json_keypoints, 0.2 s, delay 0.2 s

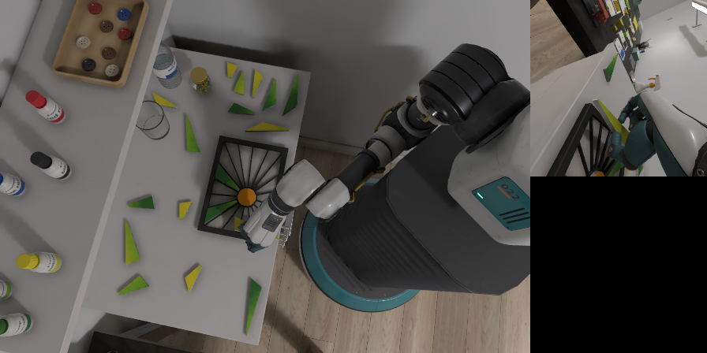R 380 -271 48, 31 -40 -86, 84 54 5, 8, tips 18 30 107, 18 62 109, 7 45 63, -10 43 56, -22 42 51. Base. Camera 422 -156 1038, -15 -19 -97, -77 64 -1
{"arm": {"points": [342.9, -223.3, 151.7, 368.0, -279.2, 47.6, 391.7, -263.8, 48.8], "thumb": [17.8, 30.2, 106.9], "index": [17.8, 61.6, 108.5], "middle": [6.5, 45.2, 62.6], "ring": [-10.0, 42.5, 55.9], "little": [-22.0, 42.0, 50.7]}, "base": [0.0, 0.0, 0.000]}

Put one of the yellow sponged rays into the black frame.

{"arm": {"points": [334.4, -237.3, 150.2, 354.6, -294.5, 46.2, 372.8, -286.2, 47.1], "thumb": [17.6, 35.6, 103.6], "index": [19.2, 53.4, 104.7], "middle": [6.5, 44.9, 62.8], "ring": [-10.5, 42.1, 56.4], "little": [-21.3, 41.2, 51.3]}}
